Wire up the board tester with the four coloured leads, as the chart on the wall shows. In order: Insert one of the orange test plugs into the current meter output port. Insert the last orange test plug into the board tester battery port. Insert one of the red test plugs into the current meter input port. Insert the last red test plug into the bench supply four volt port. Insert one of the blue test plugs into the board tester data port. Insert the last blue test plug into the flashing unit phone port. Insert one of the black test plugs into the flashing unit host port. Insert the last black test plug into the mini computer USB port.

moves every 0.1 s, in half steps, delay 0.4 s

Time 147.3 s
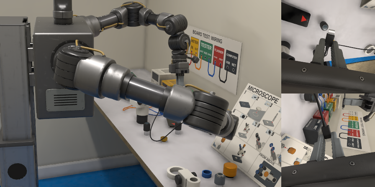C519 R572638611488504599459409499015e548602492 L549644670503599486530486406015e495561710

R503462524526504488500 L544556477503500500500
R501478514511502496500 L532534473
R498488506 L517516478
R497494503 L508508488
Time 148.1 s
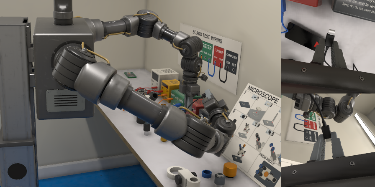C519 R573623619488467594442426467015e544619504 L561663672500600500536500407015e509570695

L494516522
L491536546
L491544556499498499500
L492542554
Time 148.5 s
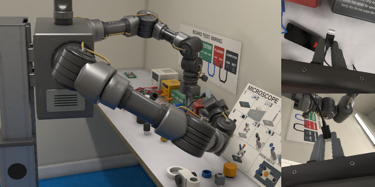C519 R573623619488467594442425467015e544619505 L561663672500600500536500407015e509570695

L497530543
L500518527
L505508515
L509504508
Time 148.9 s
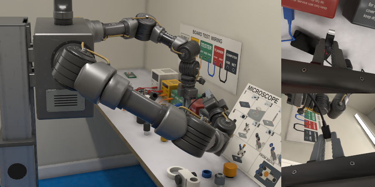C519 R573623619488467594442425467015e544619505 L559672684500600499537499407015e506575700

L512502505
L514500505
L519498506
L519498506
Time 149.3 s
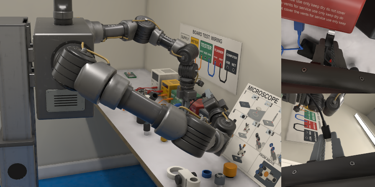C519 R573623619488467594442425467015e544619505 L560674687500600500537500407015e506577700

L513498506
hold
hold
hold
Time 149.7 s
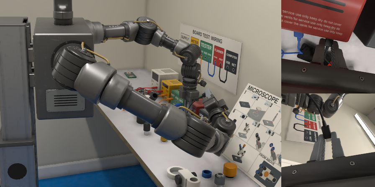C519 R572623619488467594442425467015e544619505 L563674688499600499537500407015e508578697

L517500507
L523500510
L525500508
L523500510
hold
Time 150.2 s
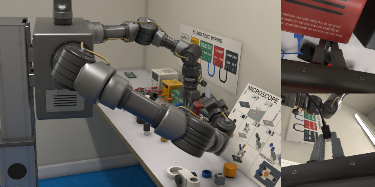C519 R572623619488467594442425467015e544619505 L563674689499600499537500407015e509579696

hold
L506500502
L499500499
L496500499
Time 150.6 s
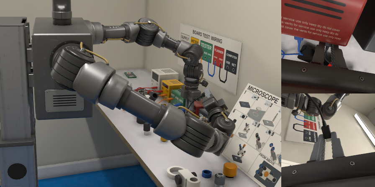C519 R572623619488467594442426467015e544619505 L564674689498600499537500407015e510579694

hold
hold
L500498500
R499498501 L500498500500500500514
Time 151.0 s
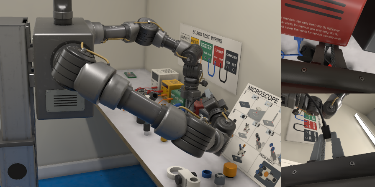C519 R573623619488467594442425467015e544619505 L564674689500600500537500407015e508578697

hold
hold
hold
L499496499e503490500
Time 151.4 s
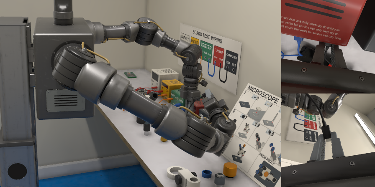C519 R573623619488467594442425467015e544619505 L564674689500600500537500407015e508579697

R500500497 L488476495
R500500497 L477450487497502500500
L476430476483512498500
L485420463467524492500
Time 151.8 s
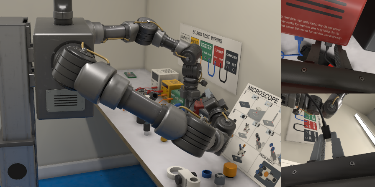C519 R573623619488467594442425467015e544619505 L564674689501600500537500407029e508578697

L494418444452534485500
L498418429442540481500
L503422418439540475500e455498545
L507428413440538471500
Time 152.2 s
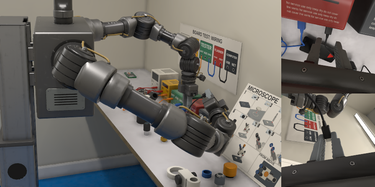C519 R573623619488467594442425467015e544619505 L560660684503599488528487405029e502570705

L509430409441536464500
L511432406439534460500
L514436403441530455500
L515440401443526455500
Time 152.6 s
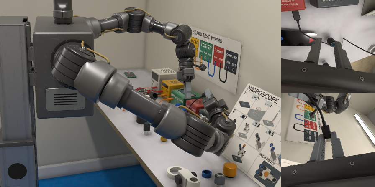C519 R573623619488467594442425467015e544619505 L560644667510584447496447416029e492569715

L514446403449520458500
L513456407457512462500
L514474421473506476500e512542484
L510488437
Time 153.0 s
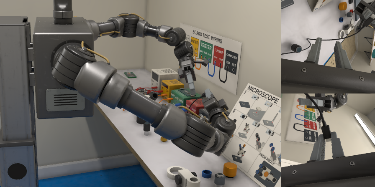C519 R573623619488467594442425467015e544619505 L563632649515555418463426443029e488581719

L506496463
L502500486
hold
hold
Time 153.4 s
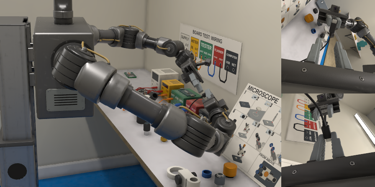C519 R573623619488467594442425467015e544619505 L566624631517530406443425466029e490590715

hold
L500500500
hold
hold
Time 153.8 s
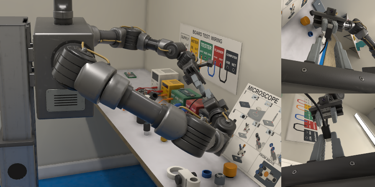C519 R573623619488467594442425467015e544619505 L566624628517529406443425466029e491590715

hold
L504508480499500499500
L509516457
L508516451
L507510458
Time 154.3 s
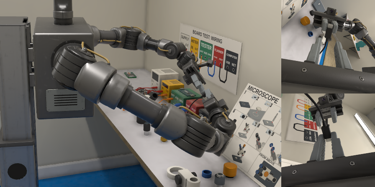C519 R573623619488467594442425467015e544619505 L566624628517529406443425466029e491590715

L504506474
L501504490500500500471
hold
hold
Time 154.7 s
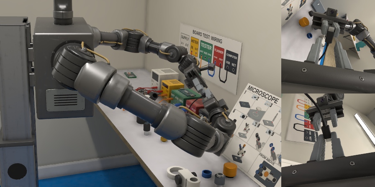C519 R573623619488467594442425467015e544619505 L568627620517528406442425467029e495594710

hold
hold
hold
R499498501500500500514
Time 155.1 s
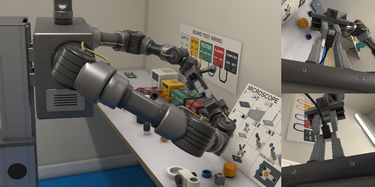C519 R573623619489467594442425467015e544619505 L568627618517528406442425467016e496594710

hold
hold
hold
R500502494
R503510473
